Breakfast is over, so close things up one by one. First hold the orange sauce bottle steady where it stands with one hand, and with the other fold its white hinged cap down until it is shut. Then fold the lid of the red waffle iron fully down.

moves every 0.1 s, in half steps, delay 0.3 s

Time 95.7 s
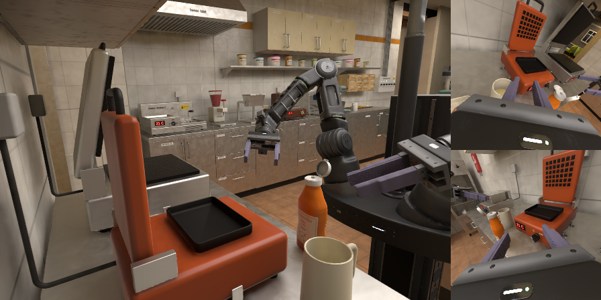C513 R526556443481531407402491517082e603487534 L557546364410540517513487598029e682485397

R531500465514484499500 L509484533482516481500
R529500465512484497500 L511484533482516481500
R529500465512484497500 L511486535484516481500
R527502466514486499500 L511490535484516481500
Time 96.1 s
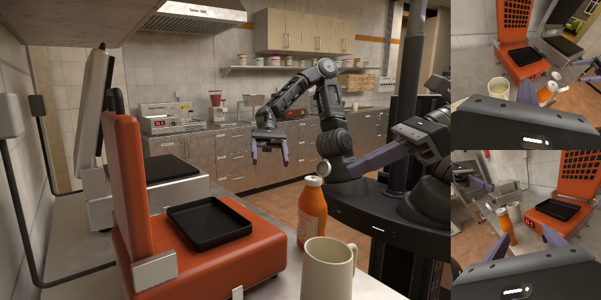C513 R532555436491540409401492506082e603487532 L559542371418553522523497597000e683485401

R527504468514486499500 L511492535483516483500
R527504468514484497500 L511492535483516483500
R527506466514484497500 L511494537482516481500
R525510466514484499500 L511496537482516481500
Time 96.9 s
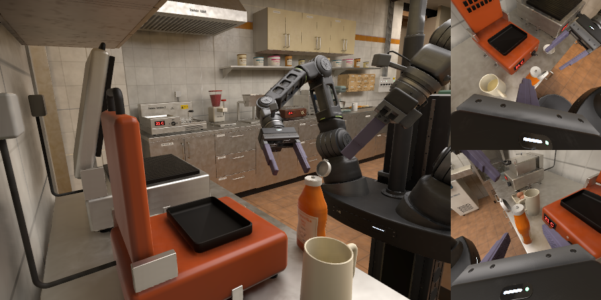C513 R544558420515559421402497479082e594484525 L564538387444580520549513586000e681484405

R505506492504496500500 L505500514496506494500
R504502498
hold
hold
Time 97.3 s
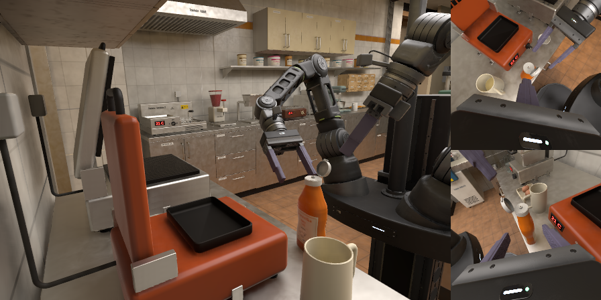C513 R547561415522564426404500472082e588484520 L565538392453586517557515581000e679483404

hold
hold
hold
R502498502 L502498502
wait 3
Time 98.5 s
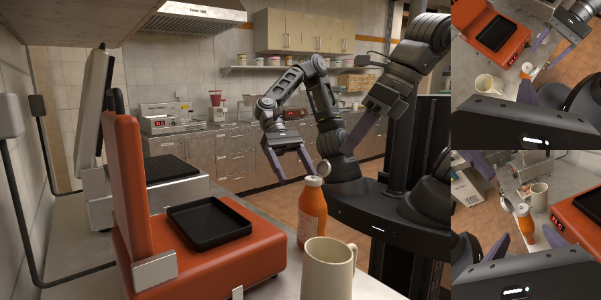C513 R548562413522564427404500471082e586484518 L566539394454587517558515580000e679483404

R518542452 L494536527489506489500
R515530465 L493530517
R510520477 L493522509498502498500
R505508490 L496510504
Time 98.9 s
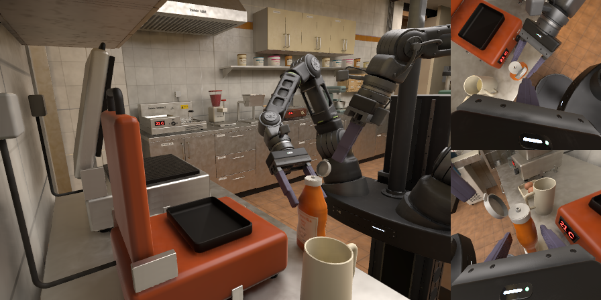C513 R551573401526564428406501467072e576485508 L566546403464593511563516576000e675482402

R502500498 L500502502
R502498500
hold
R502498502500500500477
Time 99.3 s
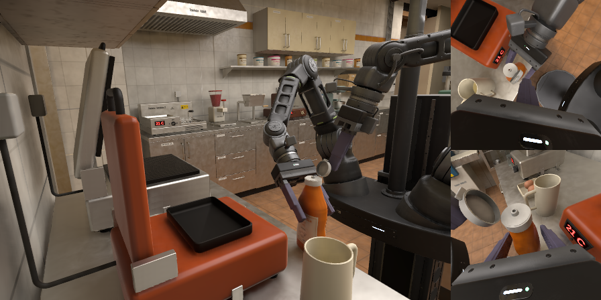C513 R553579395525564428405501467072e572486503 L564551405467594509565516574000e671482399

R502498502
hold
hold
hold
hold
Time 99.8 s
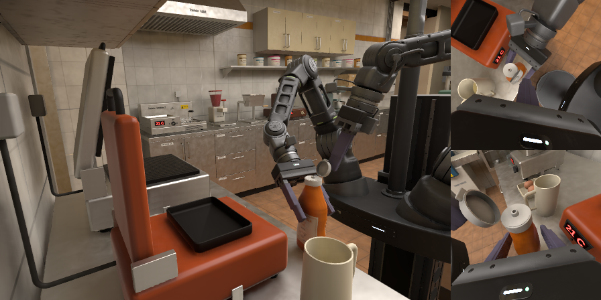C513 R553578395525564428405501467072e572486503 L564551405467594509565516574000e671482399

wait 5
R504500502
hold
hold
L492492497
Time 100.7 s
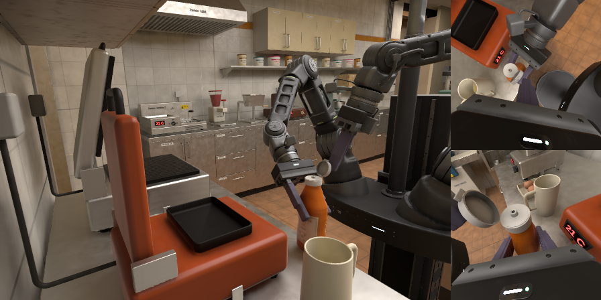C513 R553578395525564428405501467051e572486503 L564551405467594509565516574000e671482399

R504500502500500500500 L479484492
L473480490
R502500500 L471480490
L467486489
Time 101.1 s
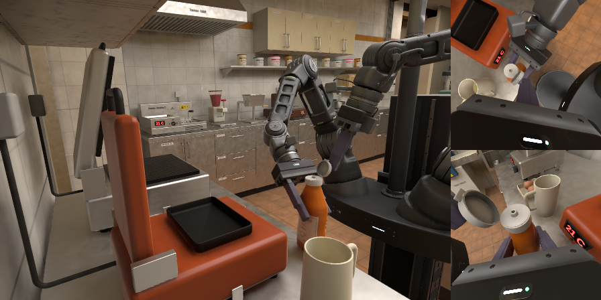C513 R553578395525564428405500468051e572486503 L563551405467594509565516574000e670482399

L465496489
L465508489
L467514491
L473516492
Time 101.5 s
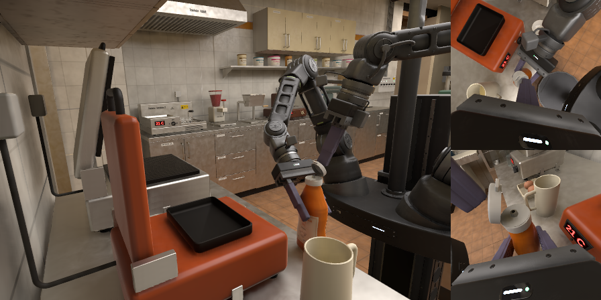C513 R553578395525564428405500468051e572486503 L556547402467594509565516574000e663482393

L481516494
L490518497
R504498502500500500497 L496518498
L498524498
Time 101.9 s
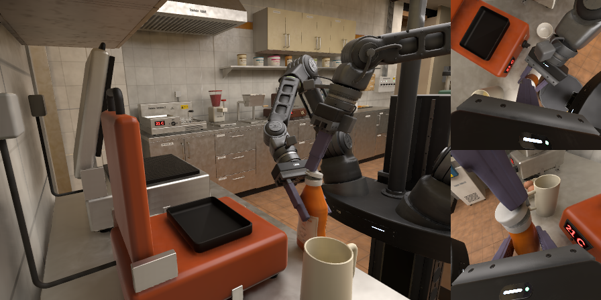C513 R553578395525564428405500468051e572486503 L549550400467594509565516574000e656483388

L500526498
L500528498
hold
R506498501
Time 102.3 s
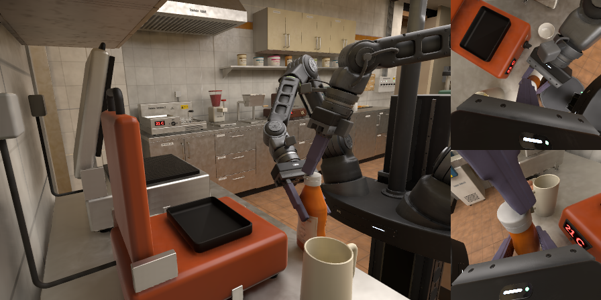C513 R553578395525564428405501468051e572486503 L547551400466594509565517574000e654483387

hold
hold
hold
R500500500500500500500
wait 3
R500500500
hold
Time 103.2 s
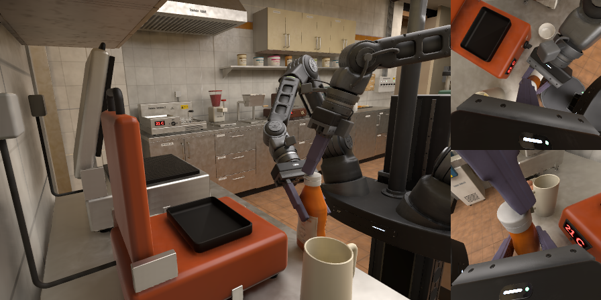C513 R553578395525564428405501468051e572486502 L547551399466594508565517574000e654483387

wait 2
R500500500500500500521 L500500496502500498532
L497472490500500498500
L487438483493502509500
L478418480485504517500
L468416479482504520500
L458420477480504522500
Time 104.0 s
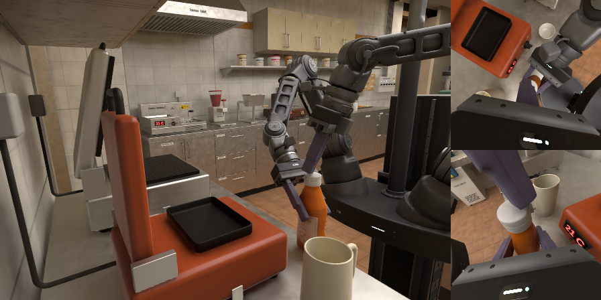C513 R553578395525564428405501468051e572486503 L547549398467594509565516574000e654484386

L448428476480504524500
R500496504 L442434475480506524500
R500484518498498502500 L438440473480506522500
R497470534 L432444474480506522500
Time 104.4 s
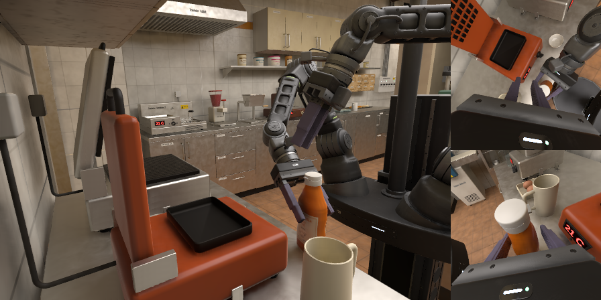C513 R552579394525564428405501468072e572486502 L539531393454589498564535569032e654483388

R490458549 L428446476480504524500
R485450559 L426450474480504524500
R481452566 L426456474480506524500
R480458568 L423460472480506524500
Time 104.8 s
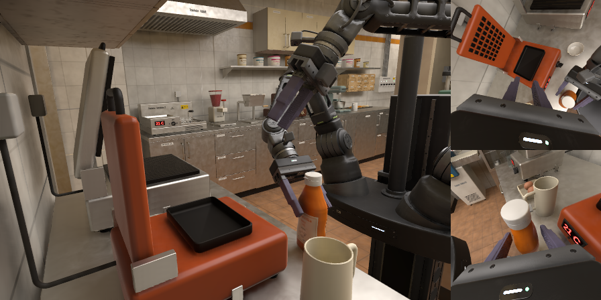C513 R552575398525564427405500467072e575485506 L525518387440579488560555559032e647484385

R482468572 L421462473480504524500
R482476578 L420466475480504526500
R481482580 L418470475478506526500e455520490
R483486580 L420474475480506524500
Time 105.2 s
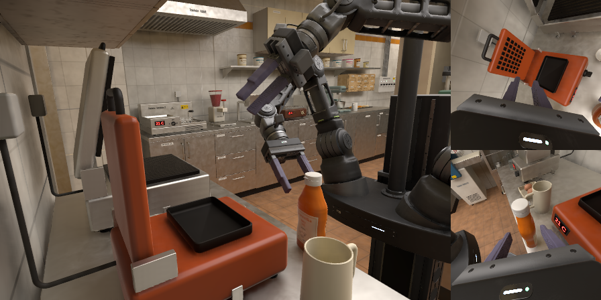C513 R548565412525564427405500468072e584484516 L507508381427565480551572547032e638487384

R484488574 L417480471480506524500
R485490565 L417482473480506524500
R488494551 L417488473480504524500
R493496535 L418492475480504526500
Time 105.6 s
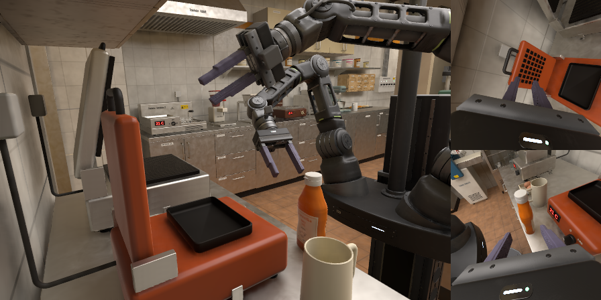C513 R543561430525564427405500468072e591484523 L489501375416548474539586533032e627491382

R498498518 L418498475480506524500
L420504475482506520500
L424506478489504513500
L434506479
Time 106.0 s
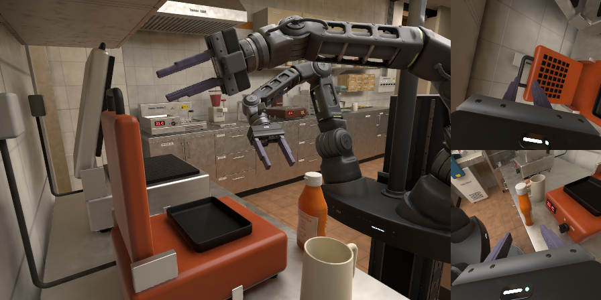C513 R540559441525564427405500467072e594484525 L470498369408528472524596517032e615497383

L452506484
L471506488
L487502493
hold
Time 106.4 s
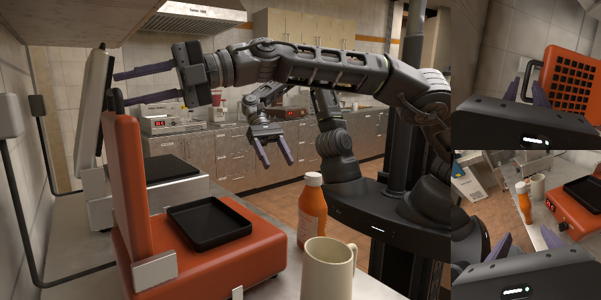C513 R540559442525564427405500467072e594484526 L452500364405518473516598508032e598510387

hold
hold
hold
hold
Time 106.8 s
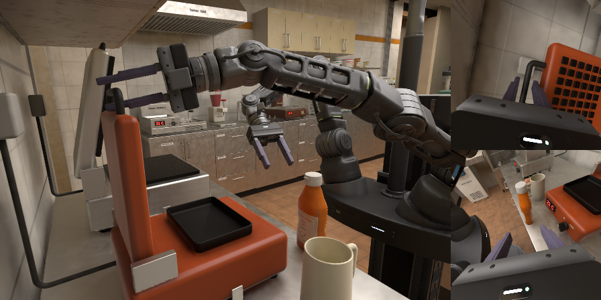C513 R540559442525564427406500467072e594484526 L448501363405517472516598508032e592518391

L506498498
R504498498
hold
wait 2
L504498500500500502474
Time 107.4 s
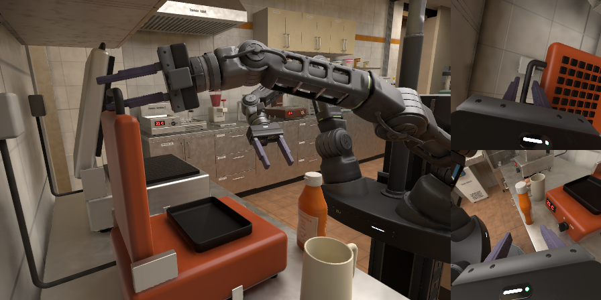C513 R540559442525564427406500467072e594484525 L448501362405517472515598508032e592517390

hold
hold
hold
hold
